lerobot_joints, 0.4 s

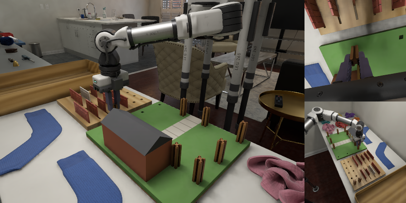R joints -44 99 99 95 82 80 46, 780 -26 93, 0 0 -100, -100 9 0, 17. Torso joints 602. Base. Camera 1141 483 406, -67 -60 -43, -67 74 0
{"j1.pos": -43.8, "j2.pos": 99.0, "j3.pos": 99.3, "j4.pos": 94.6, "j5.pos": 81.5, "j6.pos": 79.9, "j7.pos": 45.7, "grip.pos": 16, "t1.pos": 601.8, "forward.pos": 0.0, "left.pos": 0.0, "turn_left.pos": 0.0}

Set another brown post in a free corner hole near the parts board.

{"j1.pos": -43.7, "j2.pos": 98.5, "j3.pos": 99.9, "j4.pos": 94.6, "j5.pos": 82.1, "j6.pos": 79.3, "j7.pos": 45.6, "grip.pos": 0, "t1.pos": 601.7, "forward.pos": 0.0, "left.pos": 0.0, "turn_left.pos": 0.0}
